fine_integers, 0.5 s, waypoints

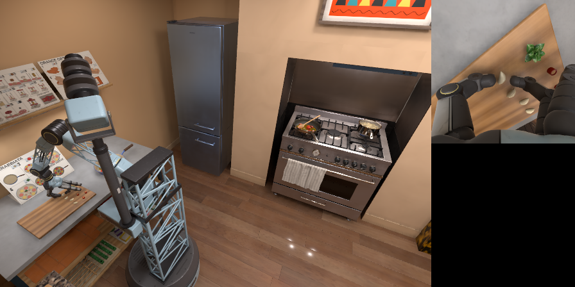R 681 212 24, -10 -13 -99, -59 -79 16, 26, tips 0 -26 158, 30 123 159, 0 23 160, -30 125 157. Base. Camera -881 619 1288, 41 -71 -57, -87 -50 0
68139,21159,2407,28387,-9367,-793,2620,0,-2620,15787,3034,12259,15895,0,2330,15969,-3034,12487,15686,0,0,0

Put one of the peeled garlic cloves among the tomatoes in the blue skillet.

68149,21158,2424,28420,-9383,-759,1632,0,-2115,15781,3034,12475,15661,0,1830,15969,-3034,12480,15669,2,1,0
